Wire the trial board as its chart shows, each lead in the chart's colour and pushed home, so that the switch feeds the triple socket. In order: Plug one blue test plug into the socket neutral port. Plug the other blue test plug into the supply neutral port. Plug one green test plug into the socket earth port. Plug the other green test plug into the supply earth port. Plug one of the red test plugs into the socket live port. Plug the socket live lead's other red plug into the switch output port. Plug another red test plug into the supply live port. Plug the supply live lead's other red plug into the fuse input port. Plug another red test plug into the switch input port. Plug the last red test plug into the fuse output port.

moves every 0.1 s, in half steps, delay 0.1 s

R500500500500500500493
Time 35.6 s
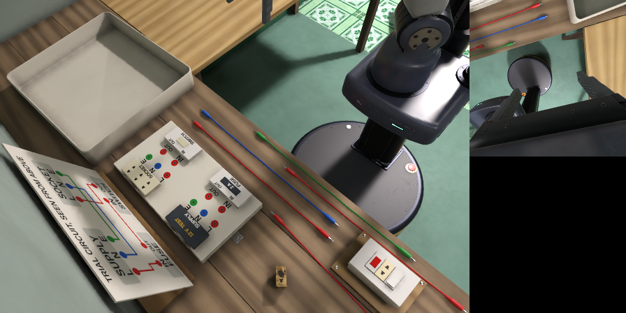C559 R499646438500600500429500570110e577557425

R498510493504492501500
R492526484513478500488
R487536478518470499500
R485540476520468500493
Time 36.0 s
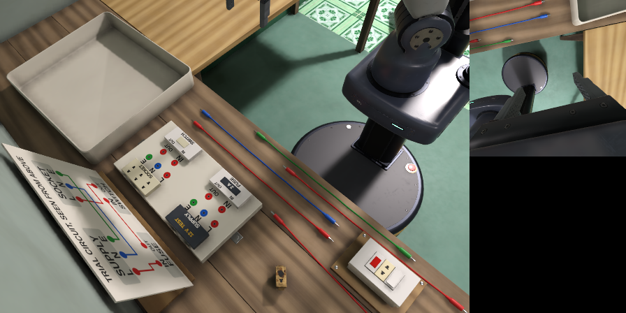C559 R498649436500600506422497562096e576557425

R486540475519468502500
R486538475519468502493
R485538476520468500500
R485538476518468499492
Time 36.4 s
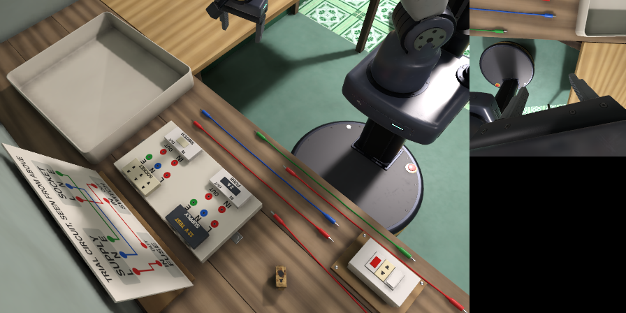C559 R494658431497598520409489541081e571558421

R484536475517468500500
R485538476519468502493
R485538476520468500500
R484538475520470500493
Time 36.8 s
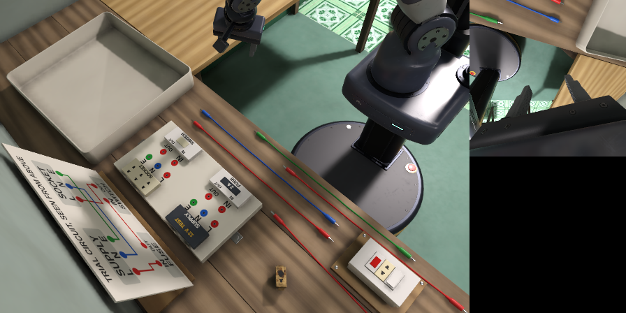C559 R491667426491594533402485516066e565561417

R484536475517470500500
R485536474517468500493
R485536474519468502500
R484538475519468502493
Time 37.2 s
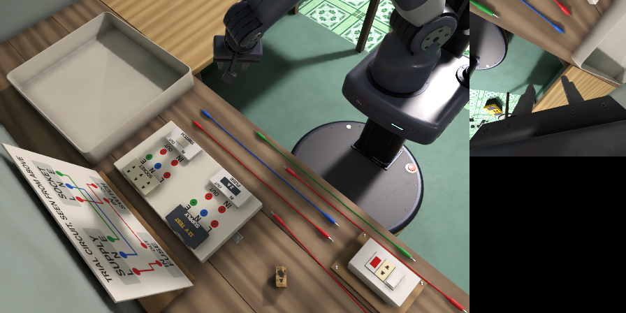C559 R487675420482589542402485490052e559564412

R484536475518468499500
R485536474518468499493
R483536472519470502500
R482536474519468502492
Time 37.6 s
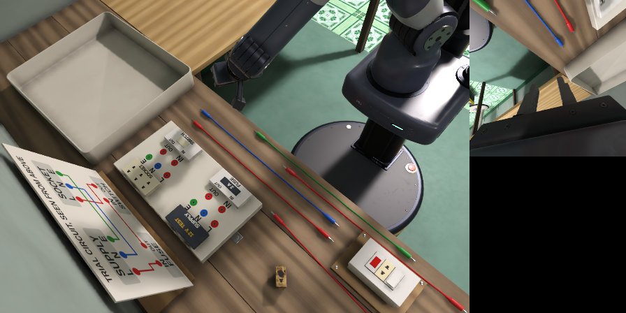C559 R484683414471582549407488465038e553569405

R482536474519468502500
R483536472520468500493
R484536471518468499500
R483536472517468500500
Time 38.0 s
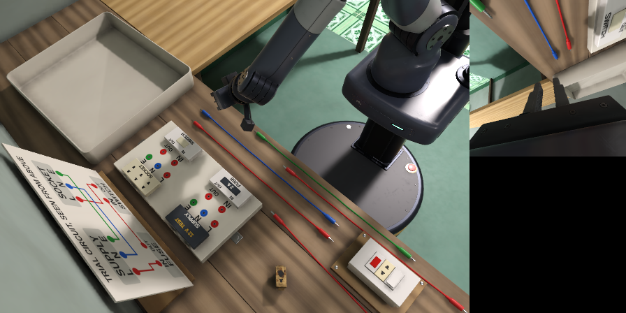C559 R480691408459575552418495443023e546575398

R487528480513476502500
R494512491
hold
R502498501500500500500
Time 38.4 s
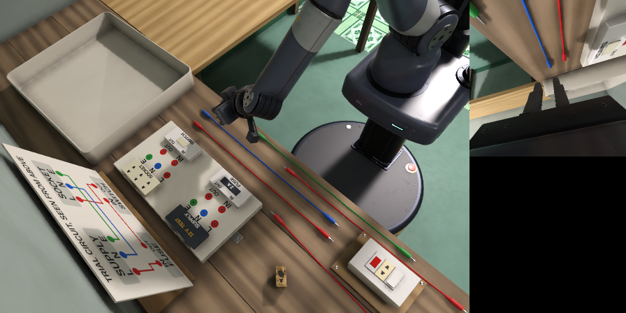C559 R477696404451571552427500432023e543580393

hold
R491510508
R477526520
R466540529
R463542529
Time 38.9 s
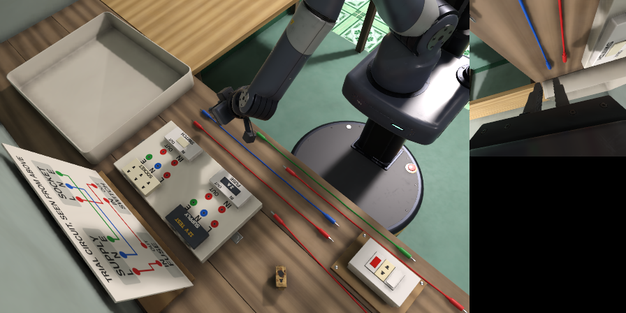C559 R474700407452571552427500432023e540582393

R464542528
R467542527
R476536522
R486526512
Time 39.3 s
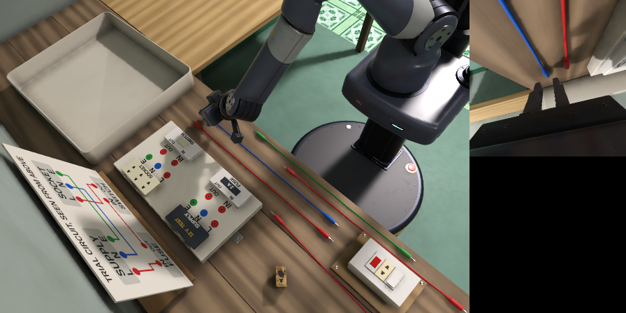C559 R467709413452571552427500432023e531591396

R495518504
R499516502
R502516501
R502516501
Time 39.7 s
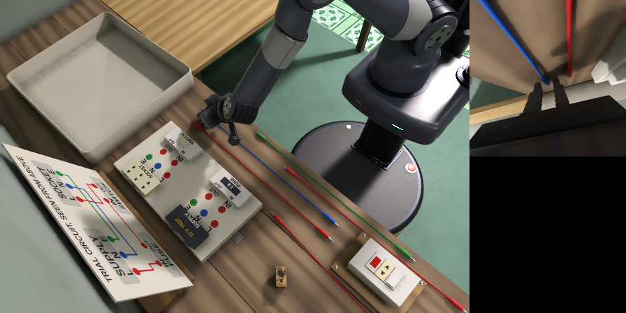C559 R465714414452571552427500432023e528595396

R502512501
hold
hold
R503506500
R503504500498500499477
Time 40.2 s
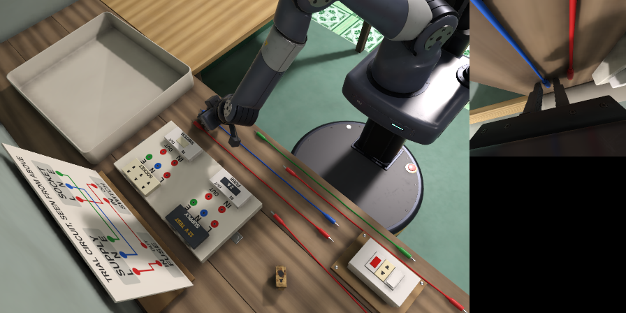C559 R465715414451570552427500432023e527596396

R503502500
hold
hold
hold
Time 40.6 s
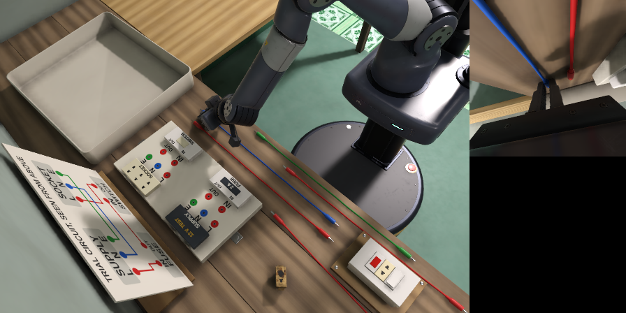C559 R466715414452570552427500432010e527596395

hold
R500474497493504500500
R500450493486508499500
R498448489479514502500
R498462486473520500500
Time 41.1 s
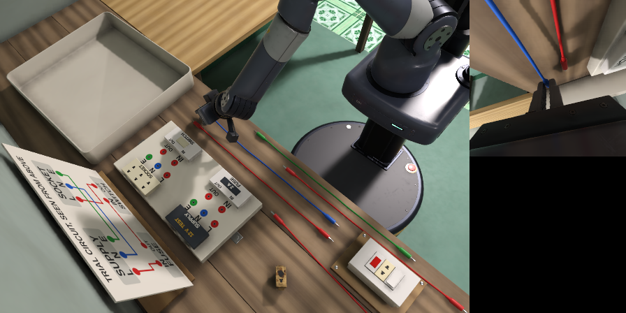C559 R465708413454574549424495435010e530591397

R495470484470522500500
R495470484469522501500
R493472482467522500500
R494474481467522500500
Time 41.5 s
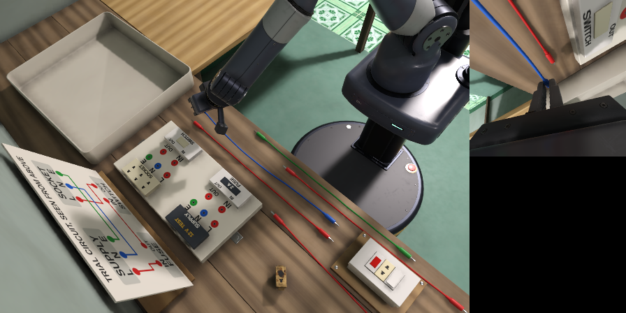C559 R464702409460583539415482451010e535585401

R493478480469522502500
R492482477469522502500
R491488476467522500500
R489490474469520502500
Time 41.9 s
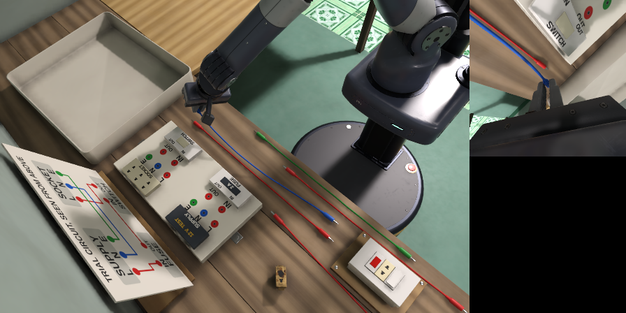C559 R462697404465590524408472472010e537581405

R489490472469520502500
R489490472469522502500
R488490473467522500500
R488492473467522500500
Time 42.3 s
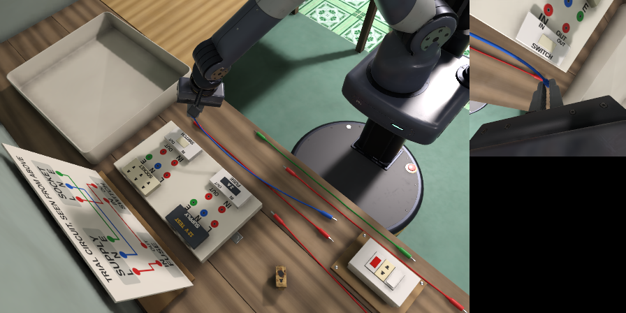C559 R459696398467594508406467494010e537580407

R489490472469522502500
R489490472469522502500
R488488473469522502500
R488488473467520500500
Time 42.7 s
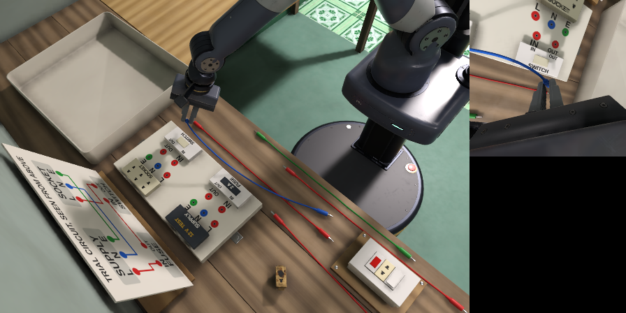C559 R456694392466593492407467518010e537580409

R489488472467520500500
R486488472469522502500
R486488472469522502500
R484488471469522502500
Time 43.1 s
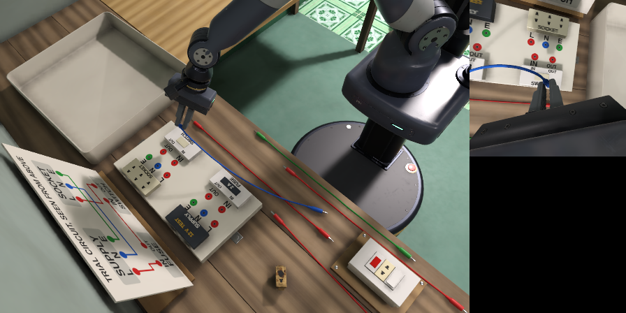C559 R453691386462589476412474540010e536580411

R478492469466522502500
R472498464468522503500
R463506457469522502500
R455512451467522500500
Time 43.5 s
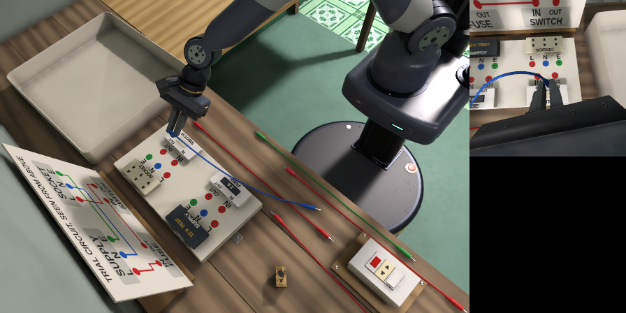C559 R448691379456581462421484559010e534582411

R447516447467522500500
R447518450470520503500
R467518467480512503500
R488516486492506501500
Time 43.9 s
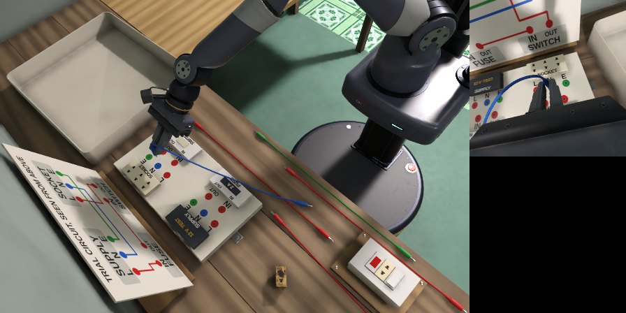C559 R437695368449572453431499572010e527592408

R498508496
hold
hold
R502498501
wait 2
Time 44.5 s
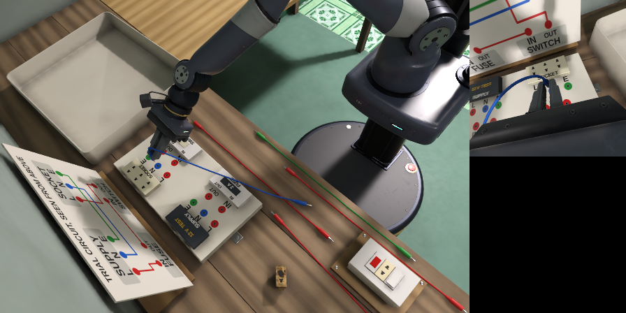C559 R436697367448571452432500573010e525595407

R503498502
R503496502
hold
hold
hold
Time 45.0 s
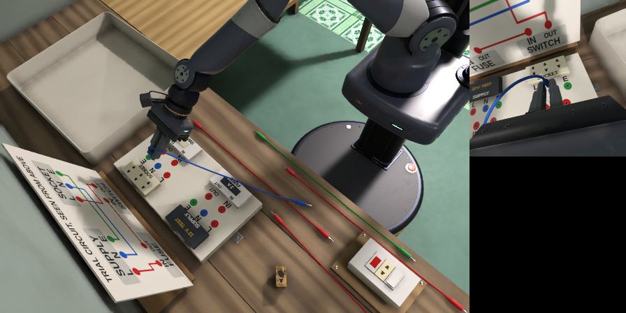C559 R436697367448571452432500573010e525594407

R503520502
R503538502
R503534502499500502500
R502520501
R502512501
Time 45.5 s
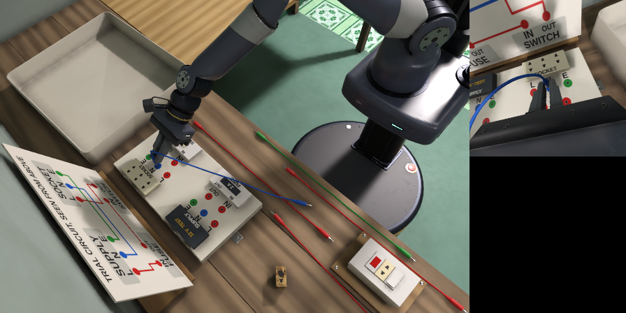C559 R436703367448571452432500573010e523598407

R502512501
hold
R502508501
hold
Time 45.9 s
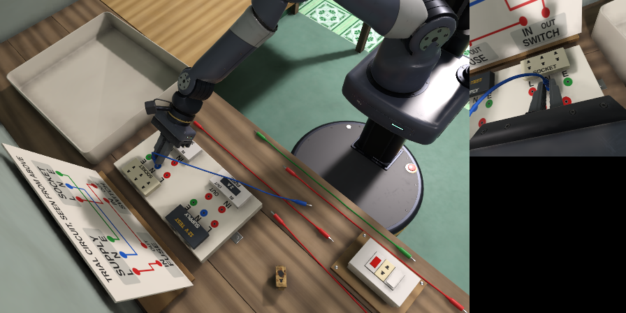C559 R436704368448570452432500573010e522599407

hold
R502510501
R502520501
R502526501
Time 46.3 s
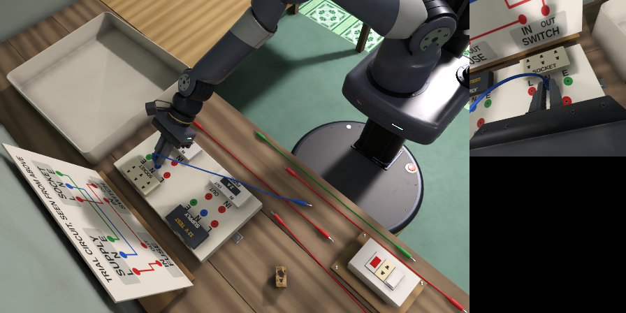C559 R436706368448570452432500573010e522600407

R502526501
R502526501
hold
hold
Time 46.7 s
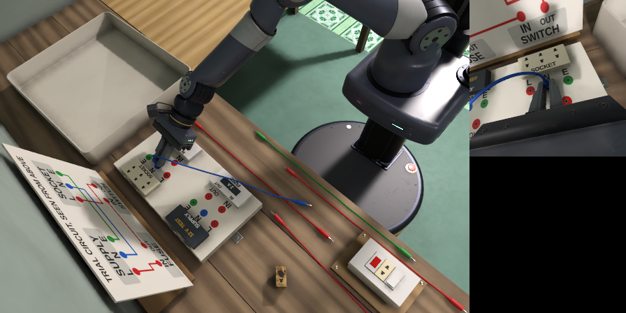C559 R436707367447569451432500573010e521601407

R503506502
R503498502
R503496502
hold
hold
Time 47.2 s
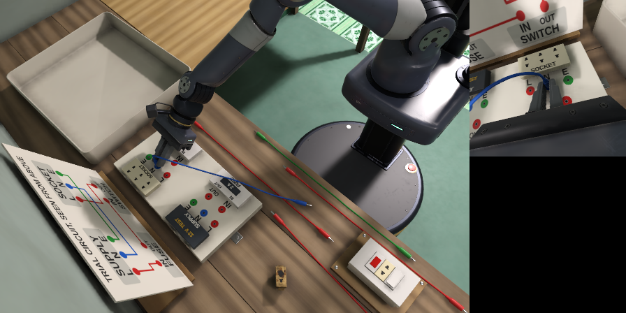C559 R436707367448570452432500573010e521601406

R503498502
R503500502500500500514
hold
hold
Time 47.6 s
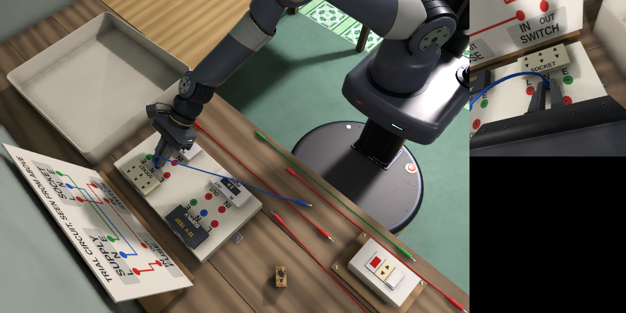C559 R436707368448570452432500573016e521601406

hold
hold
hold
R526468522501500498500
R552440547502502494500
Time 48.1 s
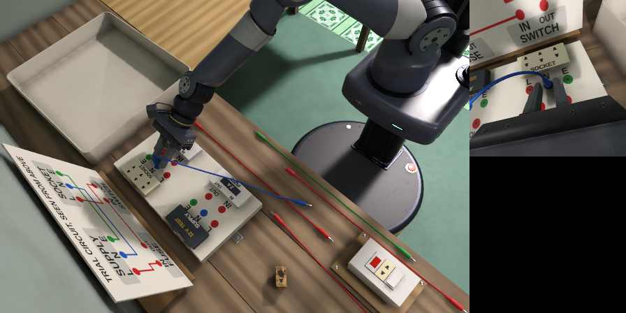C559 R437707368448571452432500573024e521601407

R564436561502510484500
R568454559505514474500
R568468546507516468500
R564480528505518466500
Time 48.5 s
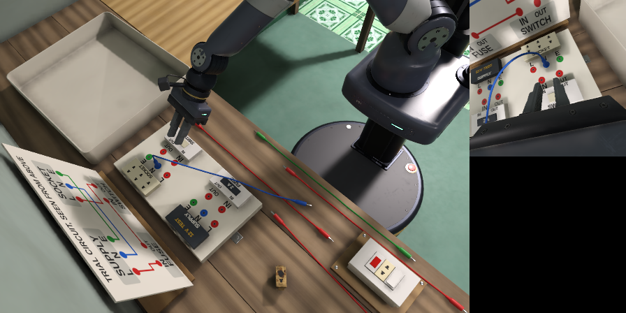C559 R451695380455578457438507578024e531586412

R559494502507520465500
R555504484508518466500
R555510474508518466500
R554510471507518465500
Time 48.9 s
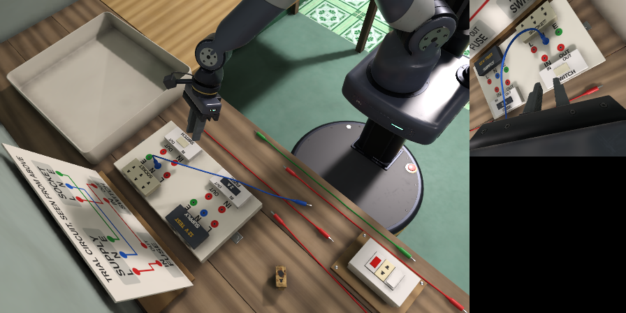C559 R463694379470589466452517586024e537580411

R554508468507518465500
R551508469507518468500
R553508467507518468500
R555508467505518466500
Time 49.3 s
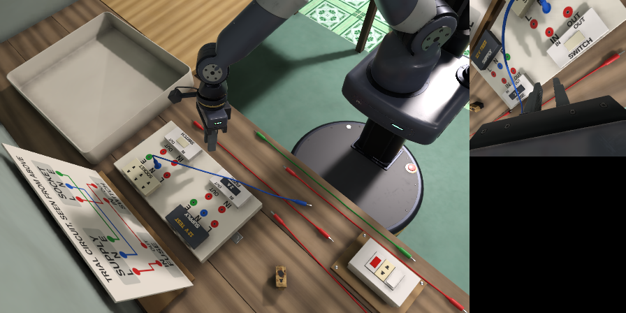C559 R474696372489596474469522593024e538580405

R555508467505518466500
R554508468505518466500
R553506467505518466500
R553506467505518466500
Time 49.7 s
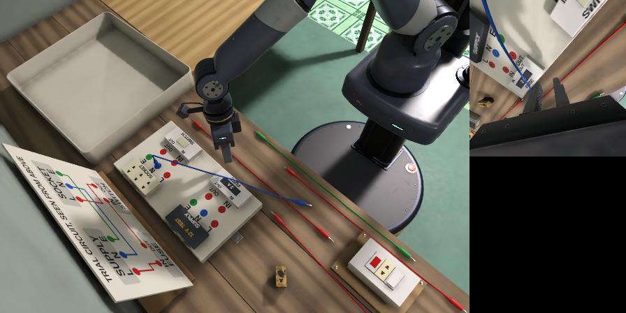C559 R485698365510597478488523597024e537582400

R554506465505518466500
R553504467507518468500
R555504467505518466500
R554504465505518466500
